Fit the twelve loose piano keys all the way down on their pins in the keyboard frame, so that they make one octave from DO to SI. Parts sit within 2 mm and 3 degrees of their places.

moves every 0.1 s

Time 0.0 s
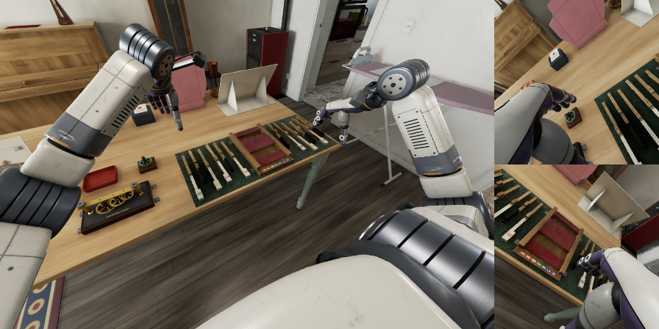C546 R567585368500600500450500587096t515488623i521606624m504606625r487607622l472604602e617589297 L444572368500600500550500413096t515512623i521394624m504394625r487393622l472396602e416560283

hold
B500498500
B500491500
B500481500
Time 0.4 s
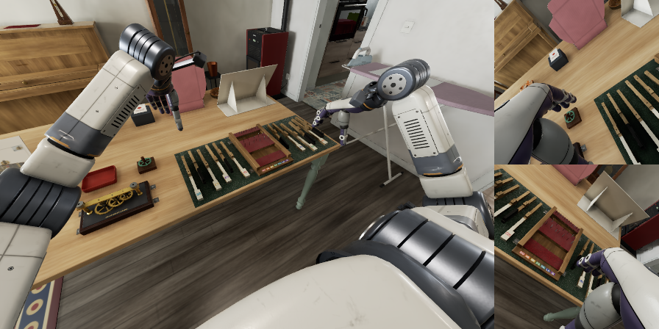C546 R567585368500600500450500587096t515488623i521606624m504606625r487607622l472604602e617589297 L444572368500600500550500413096t515512623i521394624m504394625r487393622l472396602e416560283

B500471501
B500463501
B500455501
B500447501
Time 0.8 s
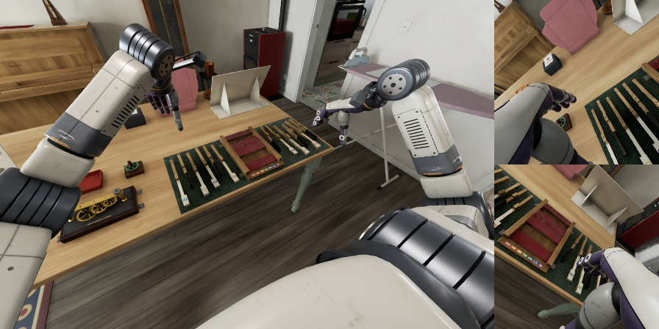C546 R567585368500600500450500587096t515488623i521606624m504606625r487607622l472604602e615589296 L444572368500600500550500413096t515512623i521394624m504394625r487393622l472396602e414560282

B500440501
B499436501
B499432501
B500429502
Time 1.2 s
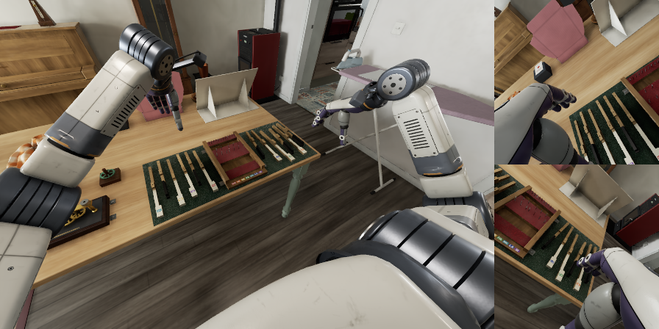C546 R567585368500600500450500587096t515488623i521606624m504606625r487607622l472604602e614589295 L444572368500600500550500413096t515512623i521394624m504394625r487393622l472396602e413560282

B500428502
B499429502
B499428501
B499431501
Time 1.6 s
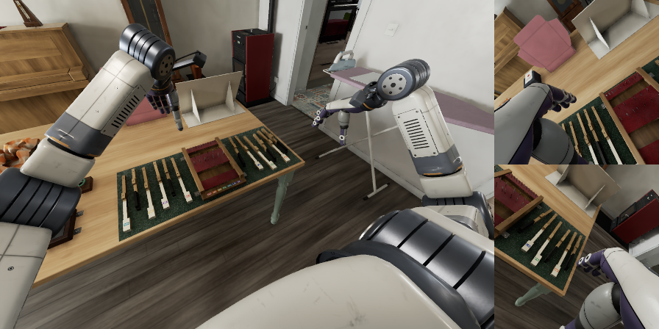C546 R567585368500600500450500587096t515488623i521606624m504606625r487607622l472604602e613589295 L444572368500600500550500413096t515512623i521394624m504394625r487393622l472396602e413560282

B499435501
B499440502
B500446501
B500453501
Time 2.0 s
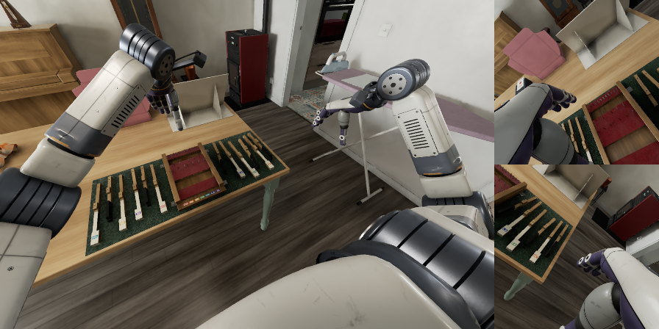C546 R567585368500600500450500587096t515488623i521606624m504606625r487607622l472604602e616589297 L444572368500600500550500413096t515512623i521394624m504394625r487393622l472396602e415560283

B499461501
B499469501
B500478500
B500488500
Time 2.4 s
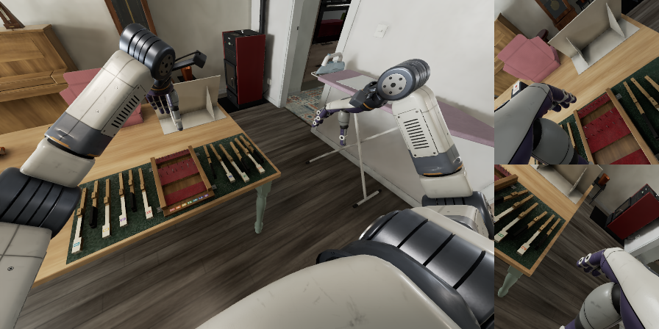C546 R567585368500600500450500587096t515488623i521606624m504606625r487607622l472604602e615589296 L444572368500600500550500413096t515512623i521394624m504394625r487393622l472396602e415560283

hold
hold
hold
hold
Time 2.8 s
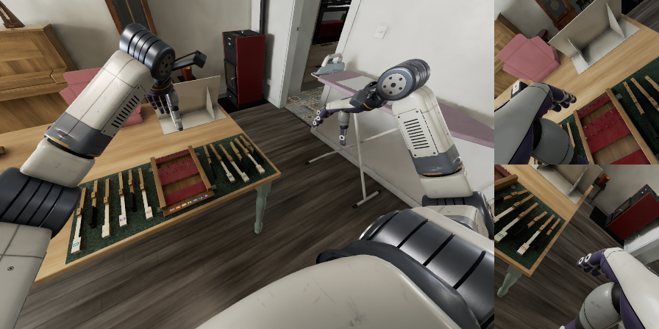C546 R567585368500600500450500587096t515488623i521606624m504606625r487607622l472604602e617589297 L444572368500600500550500413096t515512623i521394624m504394625r487393622l472396602e416560284

hold
hold
R500504500e500504500 L500504500e500504500
R499510499e500511500 L499510499e500511500
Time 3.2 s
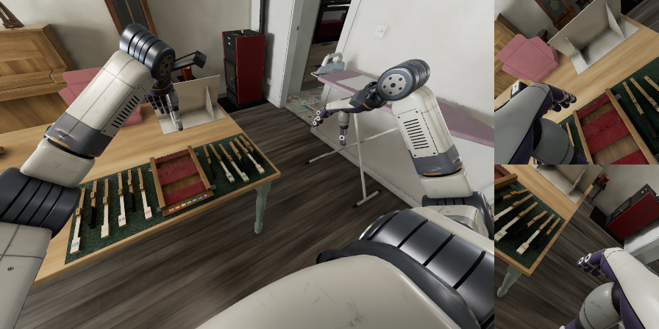C546 R567585368500600500450500587096t515488623i521606624m504606625r487607622l472604602e617589297 L444573368500600500550500413096t515512623i521394624m504394625r487393622l472396602e416560283

R500519500e500519500 L499519500e500519500
R500525501e500524499 L500526501e500524500
R500529501e499527498 L500529501e499527499
R500526500e499525498 L500525500e500524500
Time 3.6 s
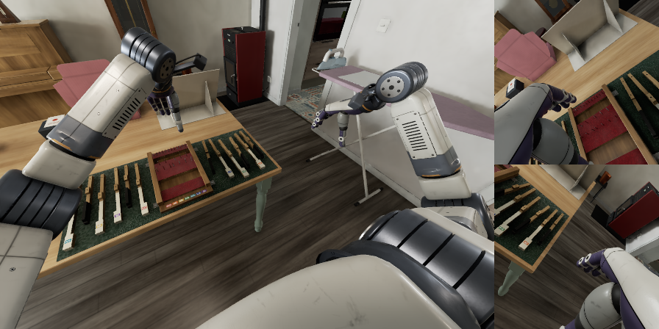C546 R567587368500600500450500587096t515488623i521606624m504606625r487607622l472604602e616589296 L444574368500600500550500413096t515512623i521394624m504394625r487393622l472396602e416560283

R500522499e500522499 L500521499e500521500
R500519500e501520500 L500520499e500520500
R500522500e500522500 L500523500e500522500
R500521501e500521500 L500522501e500522500
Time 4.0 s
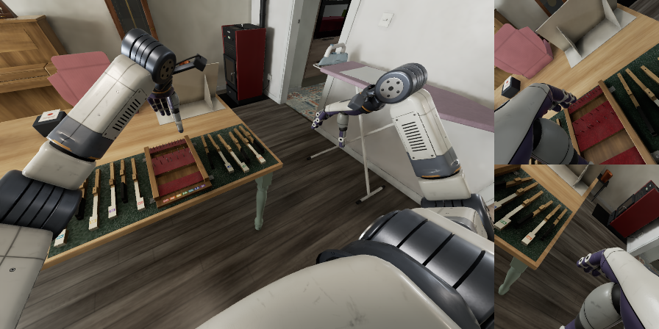C546 R567587368500600500450500587096t515488623i521606624m504606625r487607622l472604602e616589296 L444574368500600500550500413096t515512623i521394624m504394625r487393622l472396602e416561283

R500519500e500520501 L500520501e501520500
R500514500e501517503 L500514500e501517501
R500507500 L500507499
hold
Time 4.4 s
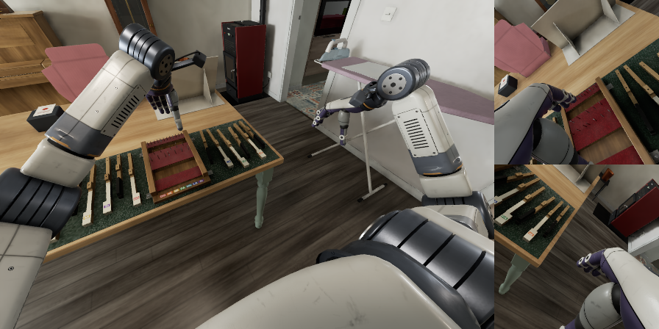C546 R567585368500600500450500587096t515488623i521606624m504606625r487607622l472604602e617589297 L444572368500600500550500413096t515512623i521394624m504394625r487393622l472396602e416561283

hold
R500501499
hold
hold
Lm500501500
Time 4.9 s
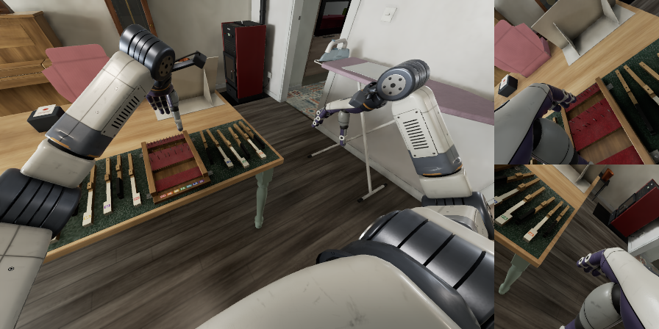C546 R567585368500600500450500587096t515488623i521606624m504606625r487607622l472604602e617589297 L444573368500600500550500413096t515512623i521394624m504394625r487393622l472396602e416561283

L500500500i498500500m500515500r500508501l500501501
Li496500500m500547485r500538496l502520507
Li495500500m501555465r502563471l505552498
Lm502542453r502554450l507563471
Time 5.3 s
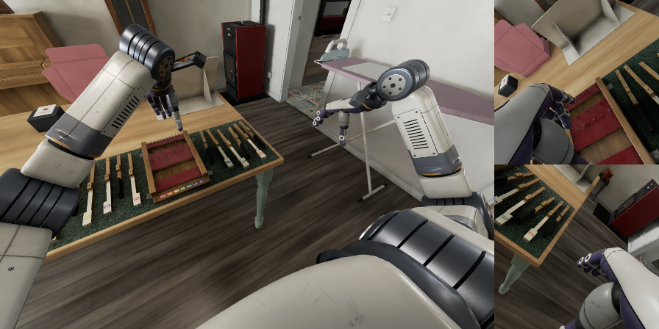C546 R567585368500600500450500587096t515488623i521606624m504606625r487607622l472604602e617589297 L444573368500600500550500413077t515512623i517395624m505446601r488446606l475434607e416561283

Li498500500m502518464r502527451l505542452
Lr501505472
Ll500500482
hold
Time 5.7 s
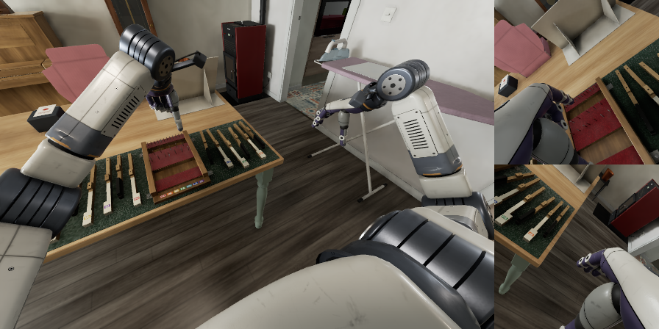C546 R567585368500600500450500587096t515488623i521606624m504606625r487607622l472604602e617589297 L444573368500600500550500413072t515512623i516395624m506456575r490460567l478462561e416561283

Rm500499500 Lm500500499r500500499l501500498
Ri498500500m500485500r500492501l500499501
Ri496500500m500453485r500462496l502480507
Ri495500500m501445465r502437471l505448498
Rm502458453r502446450l507437471
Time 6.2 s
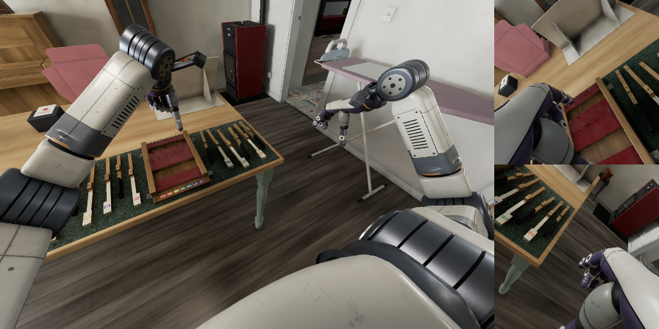C546 R567585368500600500450500587081t515488623i517606624m504562611r487567616l474581609e617589297 L444573368500600500550500413072t515512623i516395624m506456574r490460566l479461560e416561283

Ri498500500m502482464r502473451l505458452
Rr501495472
Rm501498494l500500482
hold
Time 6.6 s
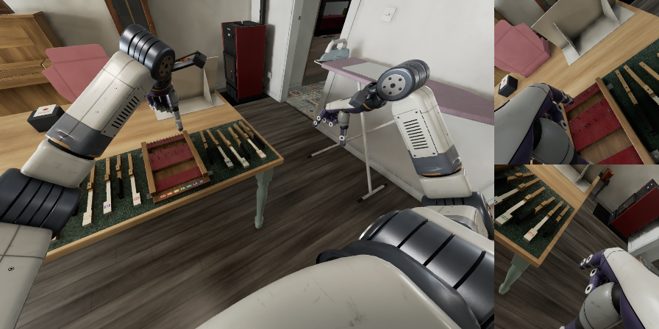C546 R567585368500600500450500587072t515488623i516605624m506544575r490540567l478539562e617589297 L444573368500600500550500413072t515512623i516395624m506456574r490460566l479461560e416561283

Rr500500499l501500498
R500502502500501501500
R500504506499502503500
R500508511498503504500e495507504
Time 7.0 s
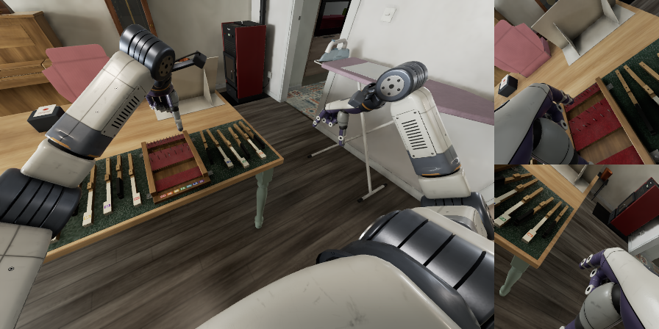C546 R567586369498600500451500587072t515488623i516605624m507543574r490540566l479539560e616590297 L444573368500600500550500413072t515512623i516395624m506456574r490460566l479461560e416561283

R499511516498503506500e491511507
R497515520498504507500e488514508
R494519524497506509500e486515509
R491522527496506509500e482517512
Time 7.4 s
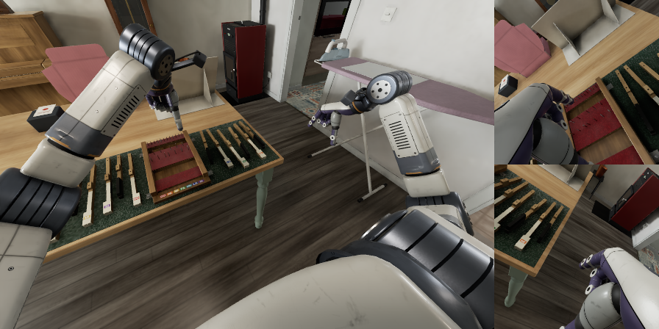C546 R565592376489599496456499590072t515488623i516605624m507543574r490540566l479539560e612594300 L444572368500600500550500413072t515512623i516395624m506456574r490460566l479461560e416561283

R487526531495506510500e479518515
R481529534495506510500e475517518
R474532536495505510500e472517520
R467532536495505509500e468515523
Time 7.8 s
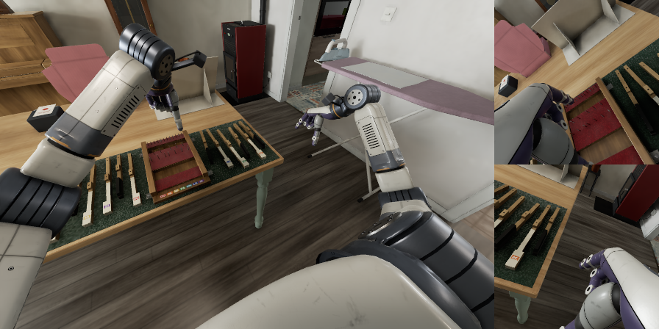C546 R556604391473596489464501593072t515488623i516605624m507543574r490540566l479539560e602601307 L444572368500600500550500413072t515512623i516395624m506456574r490460566l479461560e416560283

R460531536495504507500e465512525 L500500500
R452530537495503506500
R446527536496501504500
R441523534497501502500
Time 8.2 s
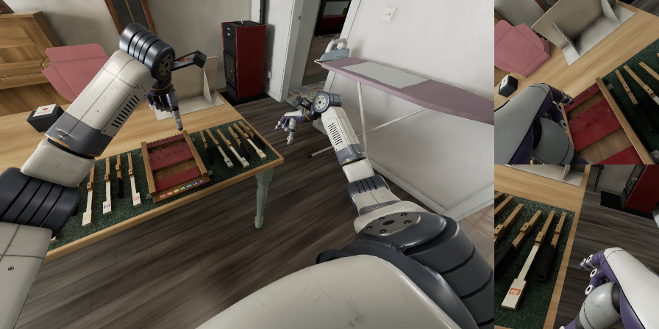C546 R535616406465592482467505594072t515488623i516605624m507543574r490540566l479539560e587604319 L444572368500600500550500413072t515512623i516395624m506456574r490460566l479461560e416560283

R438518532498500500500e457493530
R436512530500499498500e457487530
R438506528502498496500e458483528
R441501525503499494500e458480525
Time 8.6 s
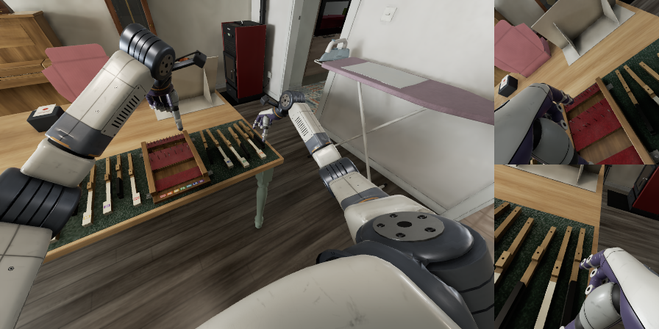C546 R513621416468593481465507593072t515488623i516605624m507543574r490540566l479539560e568599331 L444572368500600500550500413072t515512623i516395624m506456574r490460566l479461560e416560283

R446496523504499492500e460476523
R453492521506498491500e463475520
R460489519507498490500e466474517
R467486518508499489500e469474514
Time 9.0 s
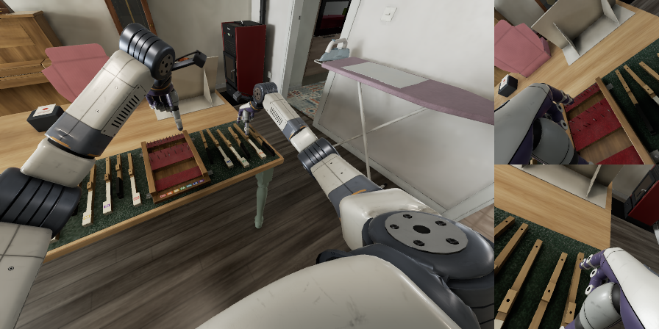C546 R492617426482598487464505593072t515488623i516605624m507543574r490540566l479539560e553589339 L444572368500600500550500413072t515512623i516395624m506456574r490460566l479461560e416560283

R473484516508499489500e472474511
R479483514508499490500e476476509
R484483513507499492500e481478506
R489485511506500493500
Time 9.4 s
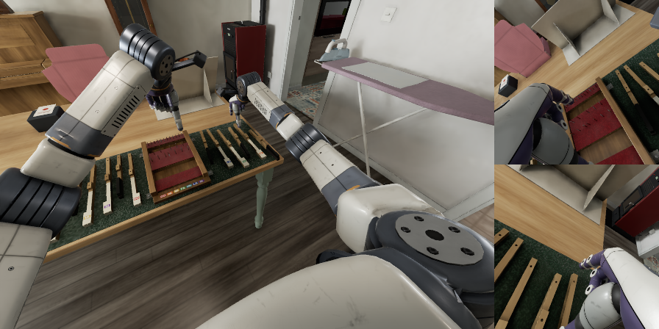C546 R485611432495600497463501593072t515488623i516605624m507543574r490540566l479539560e542579343 L444572368500600500550500413072t515512623i516395624m506456574r490460566l479461560e416561283

R493488508505500495500
R495492505503500497500
hold
hold
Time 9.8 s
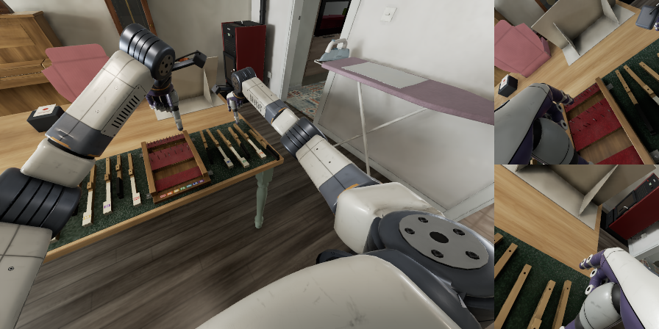C546 R483608434499600501463499593072t515488623i516605624m507543574r490540566l479539560e538575344 L444572368500600500550500413072t515512623i516395624m506456574r490460566l479461560e416561283

R500500500
hold
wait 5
R493500496t500506502i500494502 L490505500t500494502i500506502e491497497
R486500492t500512501i500489501 L478510500t500488501i500511501e482499492
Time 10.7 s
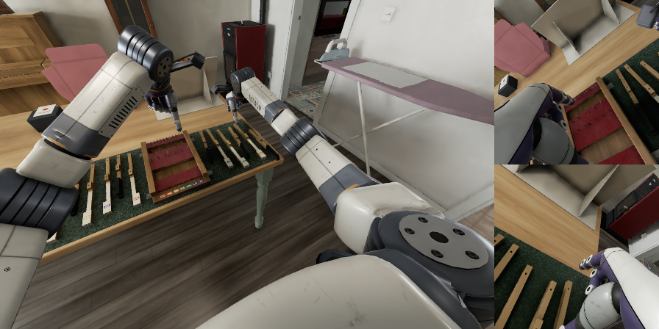C546 R481608433499600501463499593068t515490624i516602625m507543574r490540566l479539560e538575344 L441574368500600500550500413068t515510624i516398625m506456574r490460566l479461560e414560283

R477500488t500511501i500488501 L464516500t500489501i500512501e475505487
R472500485t500511500i500489500 L456520500t500489500i500511500e474510485
R468501482t500510500i500488500 L452523501t500490500i500512500
R465500481t500512500i500488500 L451523501t500488500i500512500
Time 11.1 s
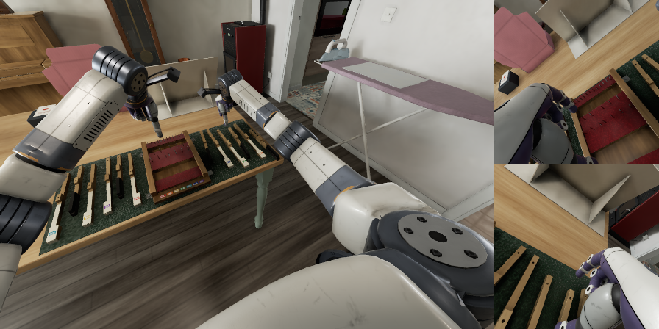C546 R470608426499600501463499593044t515505625i516586626m507543574r490540566l479539560e534577343 L424582368500600500550500413045t515495625i516414626m506456574r490460566l479461560e405564277

R465500481t500512500i500489500 L451523500t500488500i500511500
R464500481500500499500t500510500i500495500 L451523500t500490500i500505500
R465502481t500503500i500496500 L451523500501501500500t500497500i500504500
R465505481t500502500 L451523500t500498500
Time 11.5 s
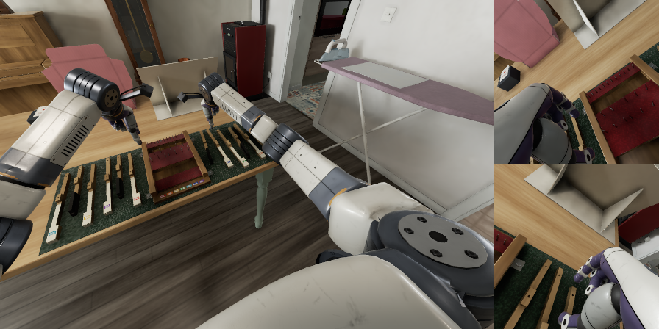C546 R457609420500600501463499593030t515516625i516578626m507543574r490540566l479539560e526578341 L406590368500600500550500413031t515484625i516422626m506456574r490460566l479461560e397569271

R471513484t500499500 L451523500t500501500
R477520487t500505499i500494499m500500499r500501498l500501498 L451523501t500495499i500506499m500500499r500500498l500499498
R487523493t500502500i500498500m500501500r500501500l500501500 L450523501501500501500t500498500i500502500m500501500r500500499l500499499
R494522497t500506499i500494499m500500499r500500499l500500499 L452524501t500494499i500506499m500500499r500500499l500499499
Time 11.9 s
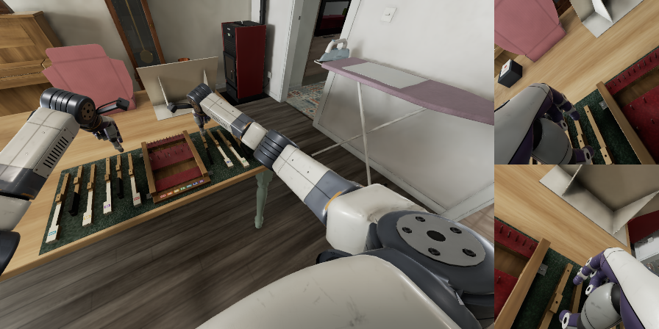C546 R448616414500600501463499593026t515518624i516574625m507544574r490541566l479539559e520580338 L384601368500600501549501413026t515482624i516426625m506457574r490460565l479461559e393572266

R499517500t500499500i500503500m500500501r500500501l500500501e502504499 L454527500t499501500i499497500m500500501r500500501l500500501
R500513500501500500500 L459530500t500501500
R501506501 L471533500
L483534501
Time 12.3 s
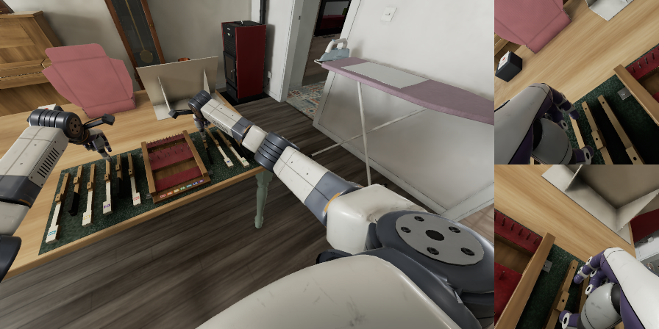C546 R448621414500600502463498593027t515517624i516576625m507543575r490540566l478539560e520582338 L369613368500600501549501413027t515482624i515424625m506457575r490460566l478461560e393574265

R500500500 L493529500
L498520500
L500510500
hold
